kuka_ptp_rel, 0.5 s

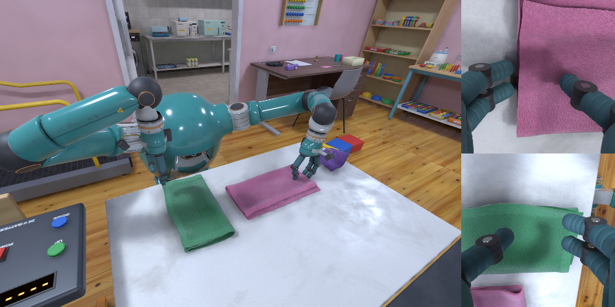R joints 148 80 -62 121 130 -109 -98, 384 -179 883, -5 0 -100, -100 -3 5, 44, tips 0 -32 145, 12 30 146, -12 30 146. L joints 127 99 -68 113 -67 94 -42, 488 295 780, 1 -14 -99, 2 -99 14, 42, tips 0 29 146, 12 -30 146, -12 -31 146. Torso joints 176. Base. Camera 903 -248 1279, -72 42 -55, 48 88 3

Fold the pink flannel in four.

R: GRIP(44.5)
L: PTP_REL {A1 -0.03, A2 -0.73, A3 0.12, A4 0.41, A5 -0.17, A6 -0.24, A7 1.07}
L: GRIP(28.3)
L: SET_thumb({thumb_x 0.0, thumb_y -6.2, thumb_z 0.2})
L: SET_index({index_x 0.0, index_y 4.8, index_z 0.0})
L: SET_middle({middle_x 0.0, middle_y 3.6, middle_z -0.1})
